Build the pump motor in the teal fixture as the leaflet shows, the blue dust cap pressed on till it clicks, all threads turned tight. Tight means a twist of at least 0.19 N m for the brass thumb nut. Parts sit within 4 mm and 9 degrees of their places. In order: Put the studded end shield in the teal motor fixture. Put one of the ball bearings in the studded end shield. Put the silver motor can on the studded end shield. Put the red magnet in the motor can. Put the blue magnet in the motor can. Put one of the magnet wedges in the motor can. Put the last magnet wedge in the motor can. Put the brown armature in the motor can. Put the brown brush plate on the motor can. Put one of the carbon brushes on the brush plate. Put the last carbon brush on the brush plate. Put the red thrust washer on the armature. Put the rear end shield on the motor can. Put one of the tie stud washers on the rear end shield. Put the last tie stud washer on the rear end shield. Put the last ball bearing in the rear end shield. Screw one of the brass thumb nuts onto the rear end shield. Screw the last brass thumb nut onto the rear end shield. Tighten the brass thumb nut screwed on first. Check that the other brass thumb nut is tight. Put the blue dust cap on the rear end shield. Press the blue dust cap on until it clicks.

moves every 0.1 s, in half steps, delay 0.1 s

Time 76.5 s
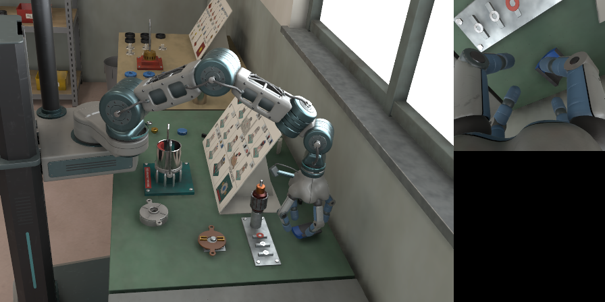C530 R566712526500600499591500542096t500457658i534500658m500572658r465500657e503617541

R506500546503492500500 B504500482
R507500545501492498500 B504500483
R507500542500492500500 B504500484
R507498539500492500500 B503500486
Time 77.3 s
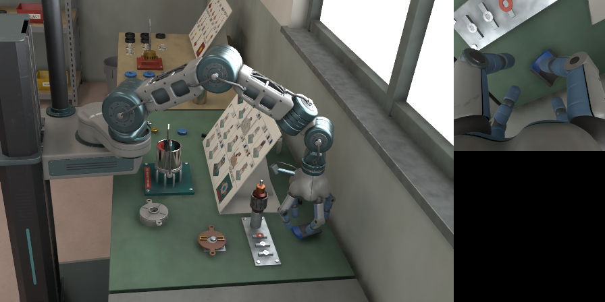C530 R567712529500600500590500544096t500457658i534500658m500572658r465500657e504615542

R505500517500498500500
R503500513500498500500
R502500510500498500500
R504500508500498500500
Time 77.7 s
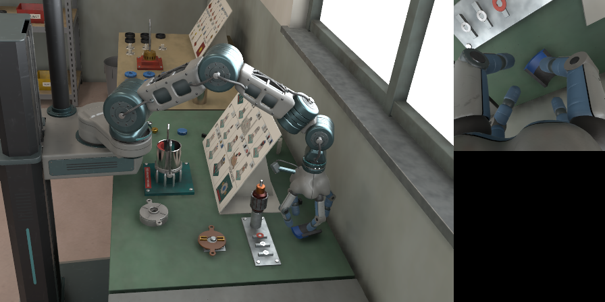C530 R568712531500600500589500545096t500457658i534500658m500572658r465500657e504615543

R502500504
hold
hold
R501508498513502497500
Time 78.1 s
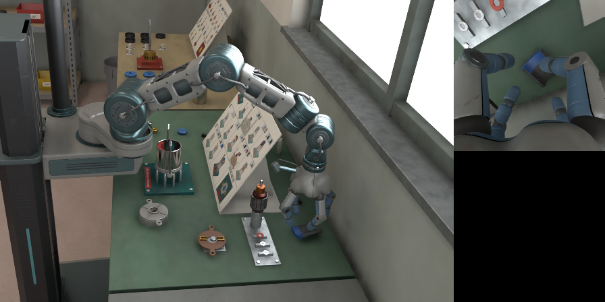C530 R568712532500600500589500546096t500457658i534500658m500572658r465500657e505615544

R503516497524502496500
R502518491529504496500
R501518493529504496500
R501518496531504494500
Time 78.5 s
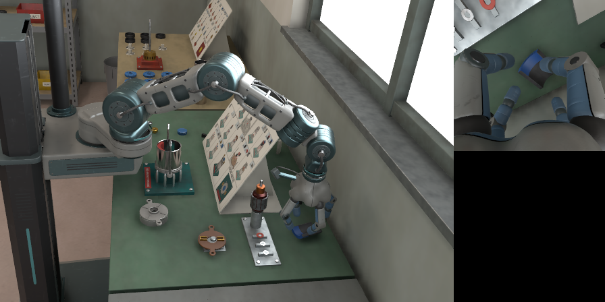C530 R569715532503599516590491543096t500457658i534500658m500572658r465500657e505618537

R501518496531504494500
R501518496531504494500
R501520496529504496500
R500522497518502497500
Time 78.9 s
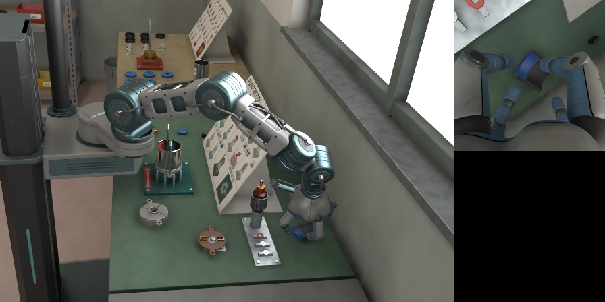C530 R569719531507593536590479537096t500457658i534500658m500572658r465500657e506626527

R498524499
R499518502503500500500
R500514500
hold
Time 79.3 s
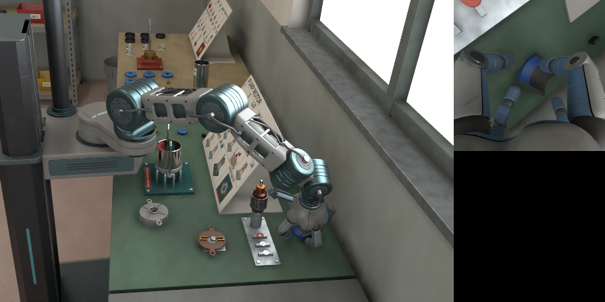C530 R569723531508591541590476536096t500457658i534500658m500572658r465500657e507632524

R500502500
hold
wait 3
R498500499
hold
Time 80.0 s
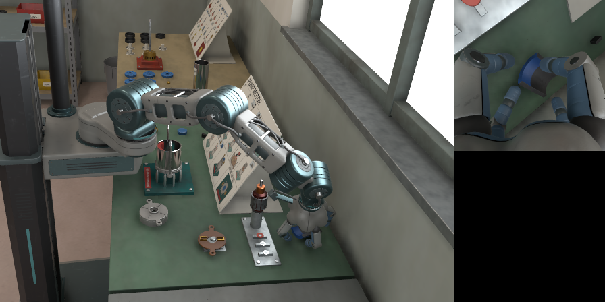C530 R569724531508591541590476535096t500457658i534500658m500572658r465500657e507633523

hold
hold
Ri494500501r506500501
hold
Ri494500501
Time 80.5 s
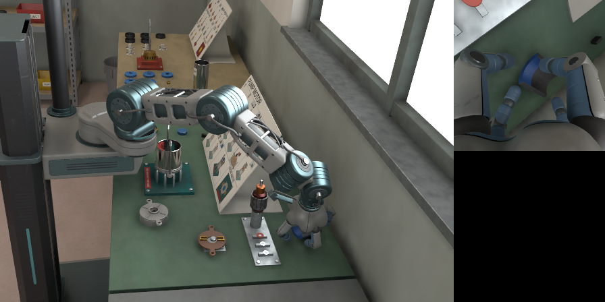C530 R569724531508591541590476535096t500457658i532500658m500572658r468500658e507633523

Ri492500500r506500501
Ri491500499r506500501
Rr506500501
Rr507500500
